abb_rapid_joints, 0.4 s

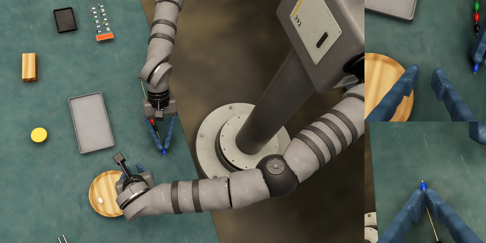R joints 63 20 -81 84 -116 60 -41, 555 101 17, 8 62 -78, 99 -13 0, 0. L joints 85 23 -109 41 -68 87 -108, 669 164 49, -12 -53 -84, -99 1 14, 20. Camera 752 478 1203, -22 -34 -92, -94 33 10
T_ROB_R: MoveAbsJ [63.4,19.8,-80.9,84.5,-115.8,59.9,-40.8], vmax, fine, tool0;
T_ROB_R: g_MoveTo 0.0;
T_ROB_L: MoveAbsJ [84.6,23.2,-109.2,41.1,-67.8,87.1,-107.8], vmax, fine, tool0;
T_ROB_L: g_MoveTo 20.0;

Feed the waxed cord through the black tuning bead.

T_ROB_R: MoveAbsJ [63.2,19.5,-80.8,84.3,-115.9,59.4,-40.7], vmax, fine, tool0;
